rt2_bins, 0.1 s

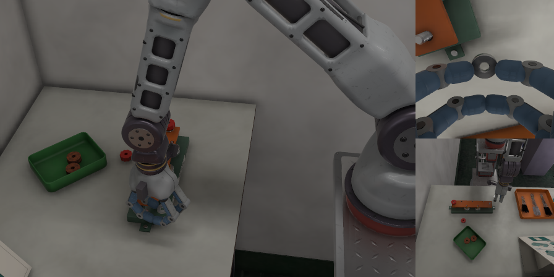R 676 2 73, -1 0 -100, -96 28 1, 17, tips 18 -16 131, 18 17 130, -18 6 130, -18 -6 130. Base. Camera 441 735 972, 13 -73 -67, -99 -16 -2

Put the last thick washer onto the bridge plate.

0 135 121 130 128 128 126 250 128 128 128 128 128 128 128 128 128 128 128 128 128 128 128
